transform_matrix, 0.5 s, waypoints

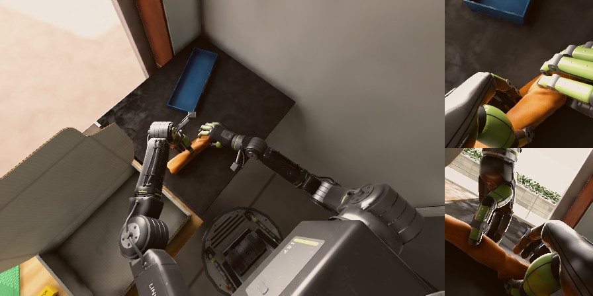R 514 -141 29, 48 33 -82, 82 16 55, 38, tips 15 20 125, 21 72 125, 4 74 125, -13 71 121, -27 73 109. L 518 -72 29, -58 -15 -80, -81 19 55, 35, tips 17 -24 124, 21 -76 126, 4 -72 125, -12 -68 123, -28 -68 110. Base. Camera 257 48 835, 22 -26 -94, -66 -75 5
right matrix: -0.311 0.822 0.477 0.514 0.931 0.162 0.328 -0.141 0.192 0.546 -0.815 0.029; gripper: 0.038; thumb: 0.015 0.020 0.125; index: 0.021 0.072 0.125; middle: 0.004 0.074 0.125; ring: -0.013 0.071 0.121; little: -0.027 0.073 0.109
left matrix: -0.074 -0.810 -0.582 0.518 -0.970 0.194 -0.148 -0.072 0.232 0.554 -0.799 0.029; gripper: 0.035; thumb: 0.017 -0.024 0.124; index: 0.021 -0.076 0.126; middle: 0.004 -0.072 0.125; ring: -0.012 -0.068 0.123; little: -0.028 -0.068 0.110
base: 0.000 0.000 0.000

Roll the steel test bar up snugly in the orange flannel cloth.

right matrix: -0.311 0.821 0.478 0.523 0.931 0.161 0.329 -0.140 0.193 0.548 -0.814 0.027; gripper: 0.010; thumb: 0.016 0.042 0.120; index: 0.021 0.059 0.123; middle: 0.004 0.067 0.124; ring: -0.013 0.065 0.121; little: -0.027 0.067 0.109
left matrix: -0.072 -0.806 -0.587 0.517 -0.969 0.195 -0.149 -0.072 0.235 0.558 -0.796 0.030; gripper: 0.020; thumb: 0.019 -0.054 0.114; index: 0.021 -0.054 0.121; middle: 0.004 -0.061 0.122; ring: -0.012 -0.065 0.122; little: -0.028 -0.067 0.110
